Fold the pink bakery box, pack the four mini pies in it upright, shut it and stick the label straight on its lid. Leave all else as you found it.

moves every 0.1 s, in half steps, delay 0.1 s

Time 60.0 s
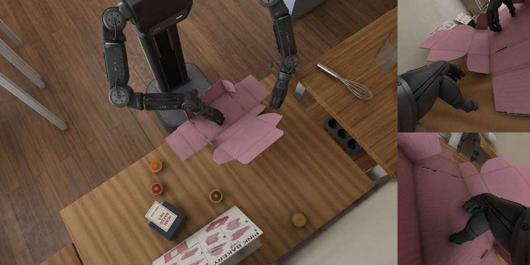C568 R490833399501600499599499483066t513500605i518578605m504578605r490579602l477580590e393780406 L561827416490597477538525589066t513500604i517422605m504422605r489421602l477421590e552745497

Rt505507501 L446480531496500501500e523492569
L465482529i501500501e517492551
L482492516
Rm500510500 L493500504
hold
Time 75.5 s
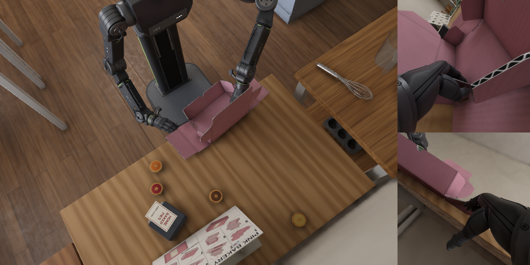C568 R444841390578544455538410478081t513489603i517585605m502587606r490590602l477588586e364807466 L518833414509599488549506587000t510467603i517458604m502458603r490457601l477456591e550748494

R519452515510494519500i501505498m502504499
R519446515509500516500i502507498m503504499 L499534506504500501500
R516436512505504513500i503508497
R506428508504506509500i502509497m501501500 L499530506
R506428510503508507500i502508497m499499501
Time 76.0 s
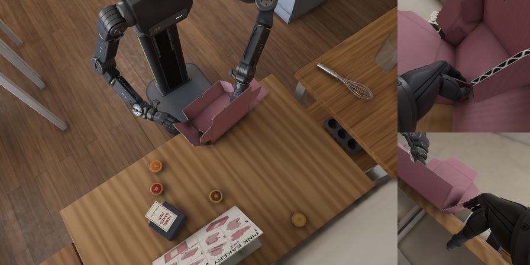C568 R446829392572557459549418472081t513489603i517586605m504591604r490590602l477588586e353802465 L518833414509599488549507587000t511467603i517458604m502457603r490457601l477456591e550748494

R519442525500516502500i502508497
R533456543497526497500
R543468555495532495500
R548474558495534495500i501501500
R549482546500534500500
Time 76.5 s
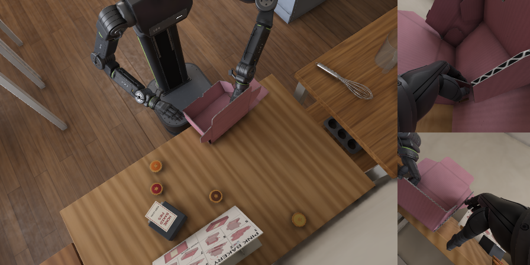C568 R451818399564556448544417465081t513489603i518594602m503590605r490590602l477588586e360805481 L518833414509599488549507587000t510467603i517458604m502457603r490457601l477456591e550748494

R548490532506530508500i501498501
R545490508515520516500i499496502
R541486491522510519500
R539484480526502522500m502501500
R536484479525500524500
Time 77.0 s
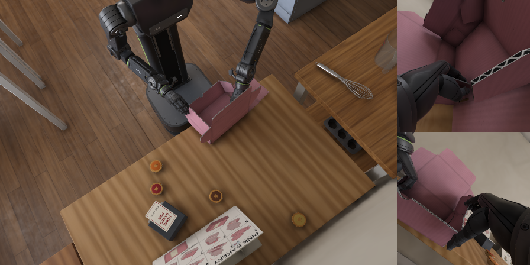C568 R460815403550565443543424451081t513490603i518590604m502589605r490590602l477588586e370808484 L518833414509599488549507587000t510467603i517458604m502457604r490457601l477456591e550748494

R526490485518498519500
hold
Rm504501499
hold
Ri499502499m505500500
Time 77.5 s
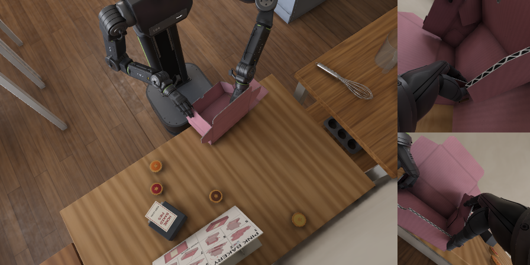C568 R464814401544575450549434444081t513489603i518588605m500590605r490590602l477588586e370810474 L518833414509599488549507587000t511467603i517458604m502458604r490457601l477456591e550748494

hold
R516498493505496505500i499503499m506500500
R537492484512490511500e507502415
R546492480518484519500i499504498
R540496485520482521500m507499501 L500532508
R532502493519482523500m510496502
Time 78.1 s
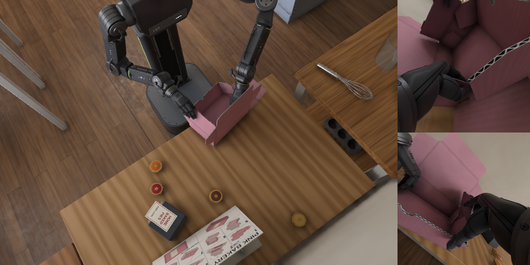C568 R468813399541580457555441442081t513489603i518586605m498593604r489590602l477588586e372810460 L518833414509599487549507587000t511467603i516457604m502458603r490458600l477456591e550748495

R527506500520484521500i499508497m512494502
R524506501519484523500i499510496m513491503
R522508501516484526500i498512495m514488503
R522508501514482530500i498514495m515484504
R522510501511482531500i498515494m517481504
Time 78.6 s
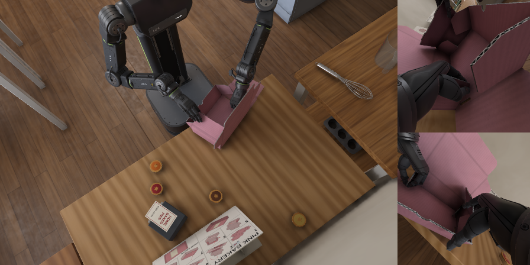C568 R471815398530590470567457440081t513489603i518582606m495601602r488591602l477588586e375808448 L518833414509599487548507587000t512467603i516457604m502459603r490458600l477456591e550748495

R520510503511482531500i499517493m518477505
R518510504511482531500i499518493m519473506r503496501
R516512504511480531500i499519492m520469506r504494501 L496532507
R516514502511480531500i499520491m520465506r504493502
R510516500512474529500i498522490m522461506r505492502
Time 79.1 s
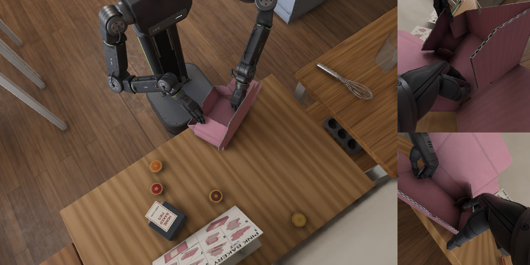C568 R471815397515595474578473444081t513489603i519582606m491605599r485595600l477588586e380805438 L518833414509599487548507587000t512467603i516456604m503459603r490458600l477456591e550748495

R500518500513464524500i496517491m522460504r505493502
R487518501517456516500i494516492m520460504r505495502
R481518504518452510500i492515492m520459503r506495502
R477516503519452508500i491516492
R476518507519452508500i490516492r504498500
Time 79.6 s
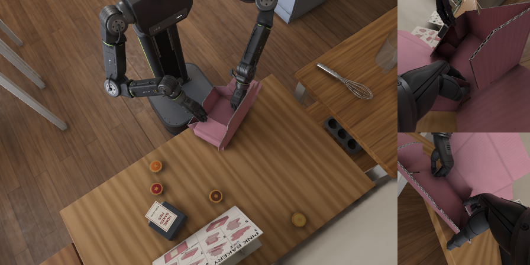C568 R470816398510598481592484465081t513489603i524589604m498596602r490588603l477587586e375800429 L518833414508599487548507587000t512467603i516456604m502459603r490458600l477456591e550748495

R480518499519454508500i492505496r500502499
R489512487515456506500i497492504m500498500r498503499
R496512481511456505500i499488506m496520502
R501514478509456504500m494526501
R503516476509458504500m494520500
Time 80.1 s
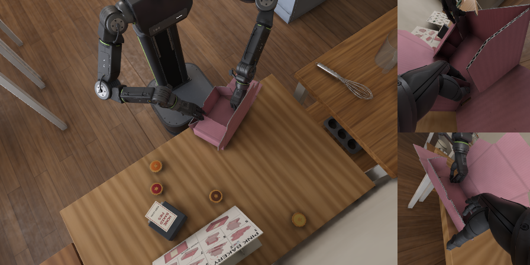C568 R467817398511599492599488496081t513490603i519593603m508573607r489592601l477587586e371792421 L518833414509599487549507587000t512467603i516456604m502459603r490458600l477456591e550748495

R505516477509458504500m496512499
R510514476509458504500m497513498r501497502
R512514474509458504500i500499500m497515497
R516514475507460504500m497517497r502496502e541476464
R516514473505462503500m496520496e540468460
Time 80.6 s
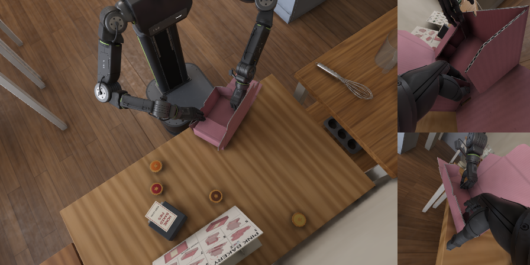C568 R467819394511599501596489527081t513489603i518589604m506578606r489592602l477587586e376788415 L518833414509599487548507587000t512467603i516456604m502459603r490458600l477456591e550748495

R518516473503462503500i499501500m496522496r501495502e540464458
R520518474501462502500m494525495r501495502e546466461
R524518475501462502500m492526494e551468465
R526520475501464502500m491526493r501494502e557468468
R525520481501472502500m489527493e551474475
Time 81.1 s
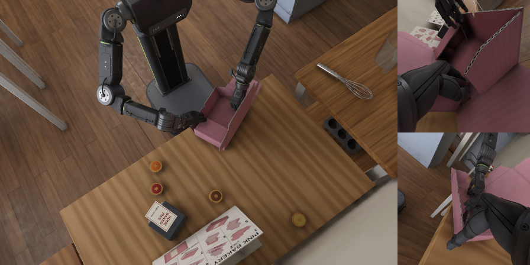C568 R468820389512599506583487554081t513489603i518590604m508582606r489592602l477587586e383781407 L518833414509599487548507587000t512467603i516456604m503459603r490458600l477456591e550748495

R522518487499484504500m488527492r502493502
Rm487527492r502492502
Rm486527491
Rm484527490r503491502
Rm483527490r503491503
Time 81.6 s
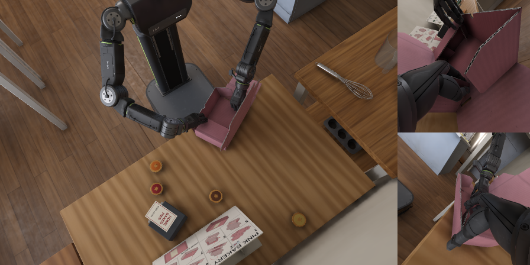C568 R469820388512599508575485564081t513489603i518590604m509586606r488593601l477587586e386779405 L518833414509599487548507587000t513467603i516456604m503459603r490458600l477456591e550748495

Rt500502501i499497501m488514496r502491502l500499501
R508502500t500504501m493505499r502492502l500498501e499492494
R500486500t500518504i499491503m495498500r501493501l500498501e485478486
R497460497t501534503i499482504m495492500e477456476
R497432495t501535501i499481503m496491500e476440470
R499422498501512502500t500489497i500505498m498505499r501497501e476438472
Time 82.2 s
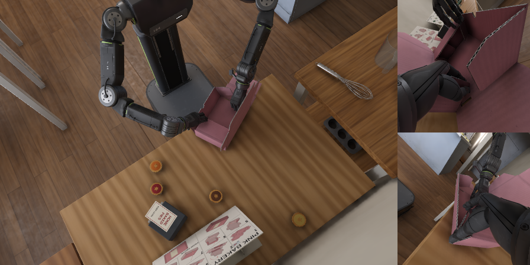C568 R469816388510599507576487564058t512507607i517576608m506579606r489587602l477585587e383773402 L518833414508599487548507587000t513467603i516456604m503459603r490458600l477456591e550748495

R504428501501522502500t501478496m497510499e474450480
R510442500502534500500t500475497m497513499r501499501
R519454498500540500500m497512498
R530464497500546500500t500498500i500501500m496511499
R535472500500546500500m500499500r500500499
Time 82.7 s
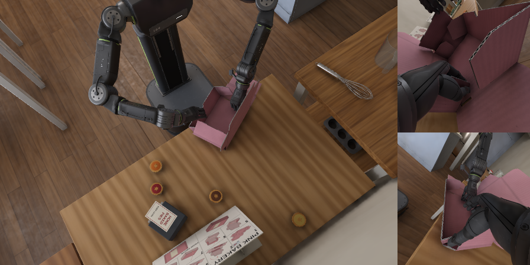C568 R470803388510599505587489548081t513493604i518585605m503589605r490585603l477585587e378765399 L518833414509599488548507587000t513467603i516456604m503459603r490458600l477456591e550748495

R537480500500546500500m501496501
R539486501500546500500
R541492499500546500500r500501500
R543494502500544500500m500499500
R543496502500544500500
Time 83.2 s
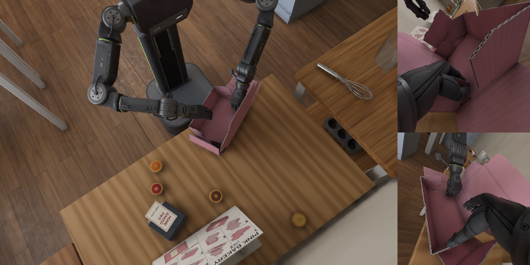C568 R478799388510599502598490516080t513493604i518585605m503586605r490586602l477585587e380765398 L518833414509599487548507587000t513467603i516456604m503459603r490458600l477456591e550748495

R543494502500542500500
R531496501499532498500
R516498500
hold
hold
